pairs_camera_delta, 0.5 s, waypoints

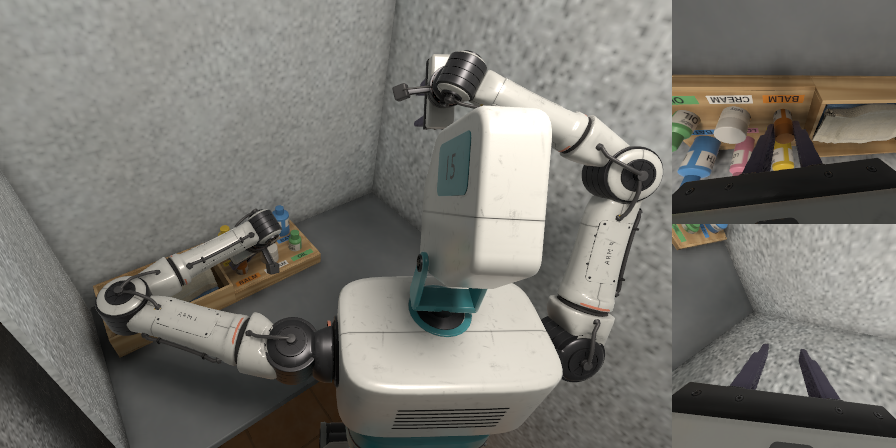R 191 -261 866, -2 -11 99, 3 -99 -11, 57. L -264 102 1063, -41 37 83, -71 45 -55, 32. Base. Camera 1666, 4 -75 -66

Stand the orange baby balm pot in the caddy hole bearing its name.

R: position x=+0 y=+0 z=+0 | L: position x=+0 y=+6 z=+5 grip=-3 | base forward=+0 left=+0 turn_left=+0.0
